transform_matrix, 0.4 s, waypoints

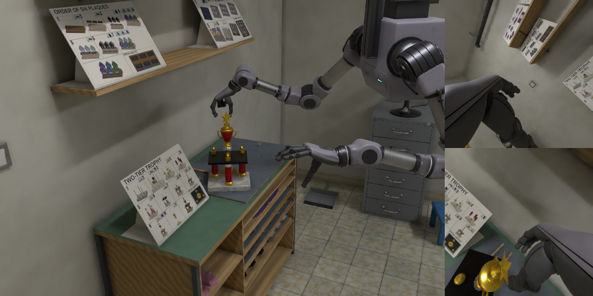R 606 -481 370, 0 1 -100, 95 -32 0, 54, tips 12 13 124, 24 82 126, 5 82 125, -11 40 66, -27 37 59. L 421 285 427, 76 4 -65, -65 20 -73, 96, tips 15 12 123, 26 -105 124, 5 -106 125, -16 -106 122, -40 -102 103. Base. Camera 649 1405 975, -2 -92 -38, -100 4 -4
right matrix: 0.317 0.948 -0.003 0.606 0.948 -0.317 0.005 -0.481 0.004 -0.004 -1.000 0.370; gripper: 0.054; thumb: 0.012 0.013 0.124; index: 0.024 0.082 0.126; middle: 0.005 0.082 0.125; ring: -0.011 0.040 0.066; little: -0.027 0.037 0.059
left matrix: -0.104 -0.647 0.755 0.421 -0.978 0.203 0.040 0.285 -0.179 -0.735 -0.654 0.427; gripper: 0.096; thumb: 0.015 0.012 0.123; index: 0.026 -0.105 0.124; middle: 0.005 -0.106 0.125; ring: -0.016 -0.106 0.122; little: -0.040 -0.102 0.103
base: 0.000 0.000 0.000

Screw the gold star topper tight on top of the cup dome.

right matrix: 0.347 0.938 -0.004 0.606 0.938 -0.347 0.010 -0.457 0.008 -0.007 -1.000 0.370; gripper: 0.060; thumb: 0.015 0.007 0.124; ring: -0.012 0.041 0.065
left matrix: -0.103 -0.647 0.755 0.420 -0.978 0.203 0.040 0.286 -0.179 -0.735 -0.654 0.427
